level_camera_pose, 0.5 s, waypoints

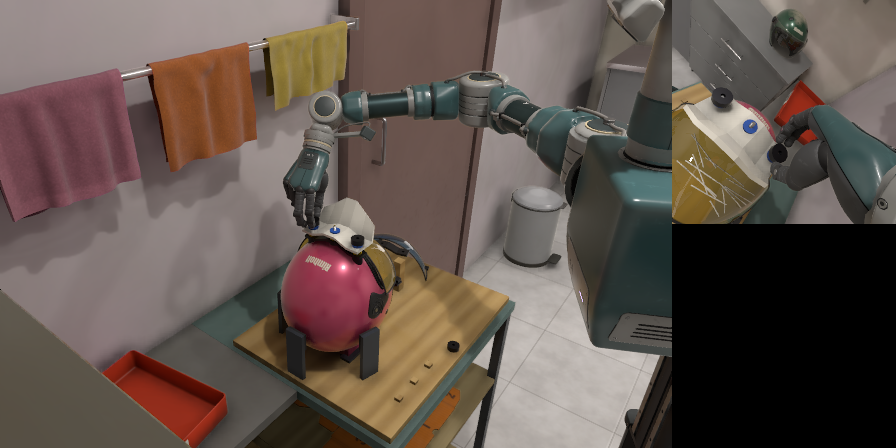R -49 552 993, 0 100 0, -40 0 -92, 28, tips 14 26 124, 23 68 125, 7 71 125, -10 43 56, -22 42 51. Base. Camera 1639, 0 50 87, 100 0 0
R488638498500600500460500408028t500500500i500500500m500500500r500500500l500500500 B500500500

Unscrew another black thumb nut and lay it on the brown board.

R488638498500600500404500472031t501498500i500502500r500498506l500498505
